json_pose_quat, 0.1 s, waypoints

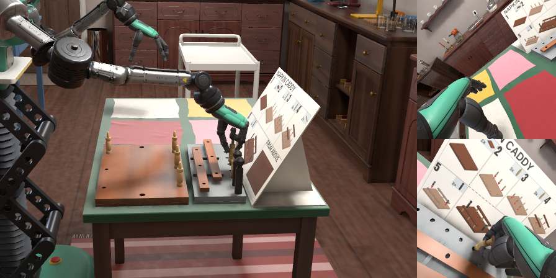R 640 -252 849, 0 0 -100, 100 0 0, 4, tips 15 33 124, 16 59 125, 6 45 62, -10 43 55, -22 42 51. L 418 263 990, 1 0 -100, -100 0 -1, 96, tips 15 12 123, 21 -106 124, 4 -106 125, -13 -107 122, -28 -104 102. Base. Camera 385 -1682 1406, 12 93 -34, 99 -12 3
{"right": {"position": [0.640, -0.252, 0.849], "rotation": [0.000, 0.707, 0.707, -0.002], "gripper": 0.004, "thumb": [0.015, 0.033, 0.124], "index": [0.016, 0.059, 0.125], "middle": [0.006, 0.045, 0.062], "ring": [-0.010, 0.043, 0.055], "little": [-0.022, 0.042, 0.051]}, "left": {"position": [0.418, 0.263, 0.990], "rotation": [0.000, -0.707, 0.707, -0.004], "gripper": 0.096, "thumb": [0.015, 0.012, 0.123], "index": [0.021, -0.106, 0.124], "middle": [0.004, -0.106, 0.125], "ring": [-0.013, -0.107, 0.122], "little": [-0.028, -0.104, 0.102]}, "base": [0.000, 0.000, 0.000]}

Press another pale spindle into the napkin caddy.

{"right": {"position": [0.639, -0.252, 0.859], "rotation": [0.002, 0.708, 0.706, -0.001], "gripper": 0.000, "thumb": [0.017, 0.043, 0.121], "index": [0.017, 0.050, 0.122], "ring": [-0.011, 0.044, 0.055], "little": [-0.021, 0.041, 0.051]}, "left": {"position": [0.417, 0.263, 0.990], "rotation": [0.002, -0.708, 0.707, -0.001]}, "base": [0.000, 0.000, 0.001]}
